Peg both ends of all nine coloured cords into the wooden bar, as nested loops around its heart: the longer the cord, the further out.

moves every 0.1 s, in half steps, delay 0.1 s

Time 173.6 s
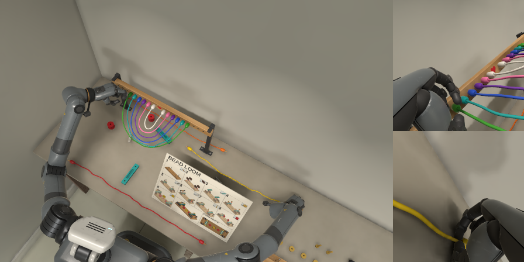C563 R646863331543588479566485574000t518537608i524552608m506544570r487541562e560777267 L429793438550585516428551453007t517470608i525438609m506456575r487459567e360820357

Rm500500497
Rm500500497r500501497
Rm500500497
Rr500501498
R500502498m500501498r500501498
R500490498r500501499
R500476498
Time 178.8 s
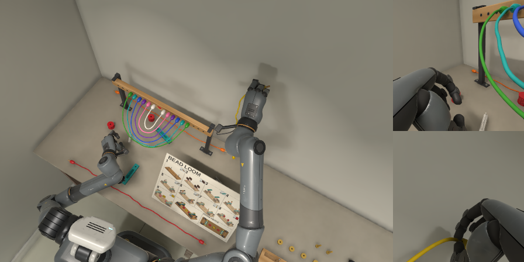C563 R561700395547536580501409541000t517537608i524552609m506545563r486543557e546737264 L424837405532581548565518426007t517470608i525438609m506456575r487459567e355846324

R405452487504492494500 L510518479503490492500
R403456485504492494500 L508516479503490492500
R402458483506490494500e480476498 L508514477503492492500
R402460480504490494500 L508514477501492492500
R402462478503490492500 L510510477501492490500
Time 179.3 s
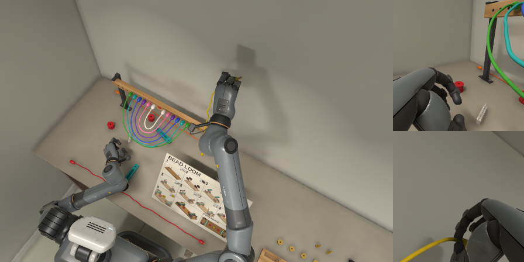C563 R535687392542530586492407537000t517537608i524552609m506545563r486543557e541731265 L426841399534577554573515433007t517470608i525438609m506456575r487459567e357849318

R404462475503490492500 L512508477503492490500
R404466475504492494500 L512508477503492492500
R402468474504492494500 L512508475503494490500e505504488
R400470472502490494500 L512504473503494490500
R399472470501490492500 L514500473503494490500
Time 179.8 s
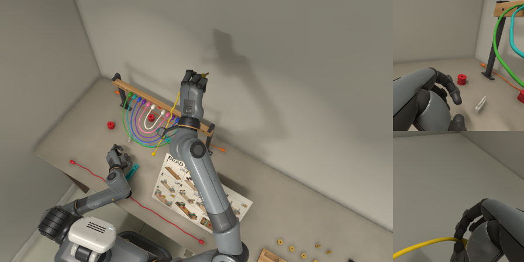C563 R508677385537525590483407533000t517537608i524552609m506545563r486543557e535725265 L430844392536572559579510439007t517470608i525438609m506456575r487459567e360852314

R399478470503488492500 L518498471503494488500
R400484472503488492500 L521498466503494486500
R400494476501486490500e472478502 L525496460503494484500e531518459
R402504480501484490500 L529490456503494482500e542520449
R415526491503484488500 L536484447502494480500e550518440
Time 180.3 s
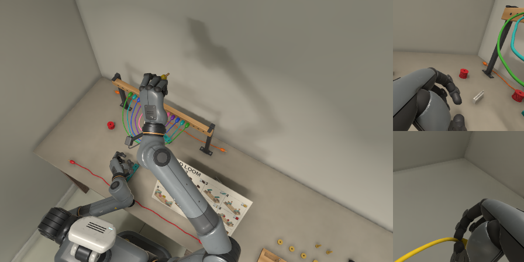C563 R482672378529521593473408529000t517537608i524552609m506545563r486543557e528720266 L434843385540566563583503444007t517470608i525438609m506456575r487459567e365855307

R432544503501482488500 L542482445502496478500e546514446
R459556517501482488500 L542484449502496480500
R480558526501486490500 L537486455501498484500
R494544523500490494500 L526490470501500488500
R499530514500494496500 L515492483501500492500
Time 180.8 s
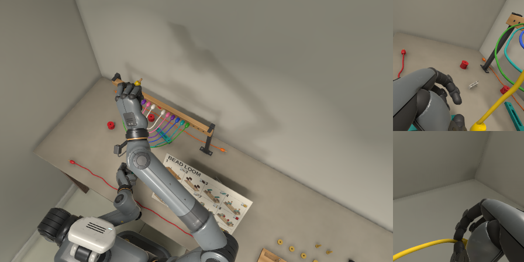C563 R463683380516516597458412521000t517537608i524552609m506545563r486543557e528721269 L445838370549556567585487448007t517470608i525438609m506456575r487459567e376859295

R500514506 L505496492
R500504502
R500500500498500500500
hold
R500498500
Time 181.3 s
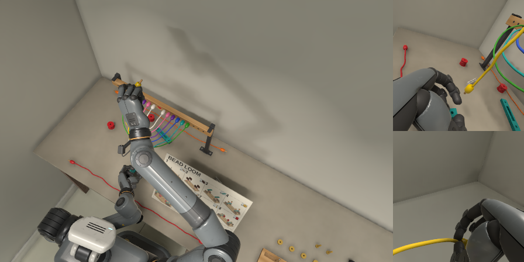C563 R463687382513516598456413521000t517537608i524552609m506545563r486543557e530722270 L447837367551553567584484448007t517470608i525438609m506456575r487459567e377859294

hold
hold
hold
hold
hold
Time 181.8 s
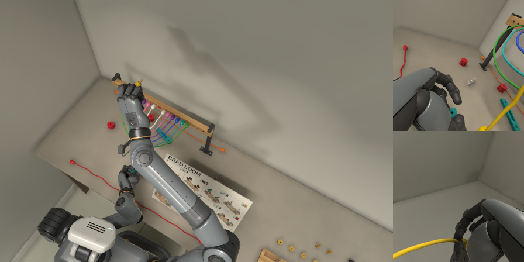C563 R463687382514517598456413521000t517537608i524552609m506545563r486543557e529722270 L447837367551553567584484448007t517470608i525438609m506456575r487459567e377859294

hold
hold
hold
hold
hold
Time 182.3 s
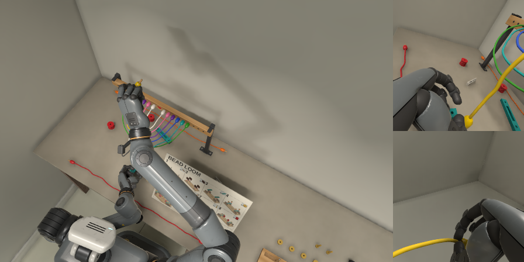C563 R463687382514517598456413521000t517537608i524552609m506545563r486543557e529722270 L447837367551553567584484448007t517470608i525438609m506456575r487459567e377859294

hold
hold
hold
hold
hold
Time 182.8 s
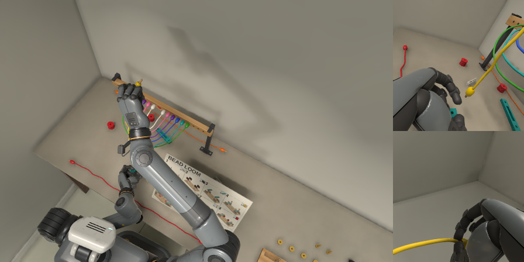C563 R463687382514517598456413521000t517537608i524552609m506545563r486543557e529722270 L447837367551553567584484448007t517470608i525438609m506456575r487459567e377859294

hold
hold
hold
hold
hold
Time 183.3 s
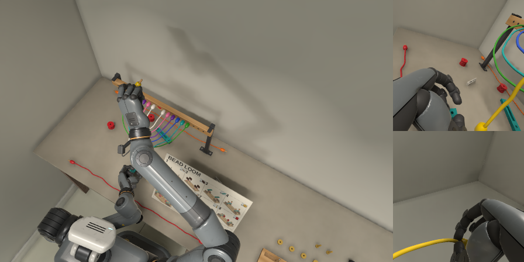C563 R463687382514517598456413521000t517537608i524552609m506545563r486543557e529722270 L447837367551553567584484448007t517470608i525438609m506456575r487459567e377859294

hold
hold
hold
hold
hold
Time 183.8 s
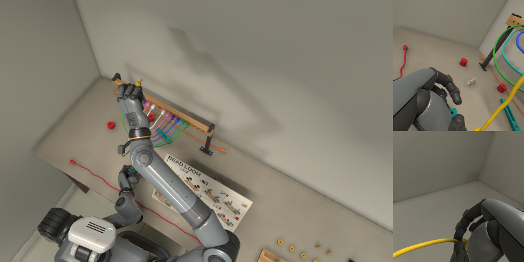C563 R463687382514517598456413521000t517537608i524552609m506545563r486543557e529722270 L447837367551553567584484448007t517470608i525438609m506456575r487459567e377859294

hold
hold
hold
hold
hold
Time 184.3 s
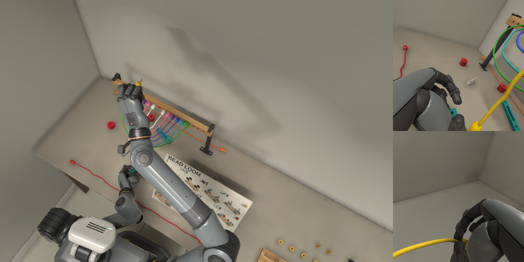C563 R463687382514517598456413521000t517537608i524552609m506545563r486543557e529722270 L447837367551553567584484448007t517470608i525438609m506456575r487459567e377859294

hold
hold
hold
hold
hold
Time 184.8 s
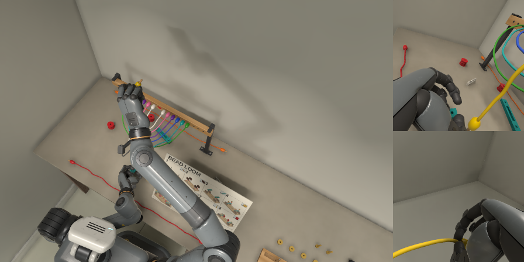C563 R463687382514517598456413521000t517537608i524552609m506545563r486543557e529722270 L447837367551553567584484448007t517470608i525438609m506456575r487459567e377859294

hold
hold
hold
hold
hold
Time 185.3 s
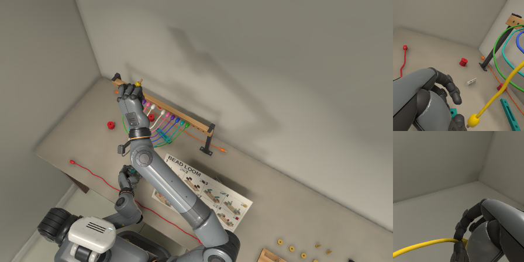C563 R463687382514517598456413521000t517537608i524552609m506545563r486543557e529722270 L447837367551553567584484448007t517470608i525438609m506456575r487459567e377859294

hold
hold
hold
hold
hold
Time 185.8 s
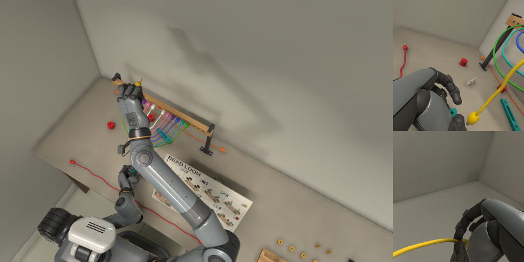C563 R463687382514517598456413521000t517537608i524552609m506545563r486543557e529722270 L447837367551553567584484448007t517470608i525438609m506456575r487459567e377859294

hold
hold
hold
hold
hold
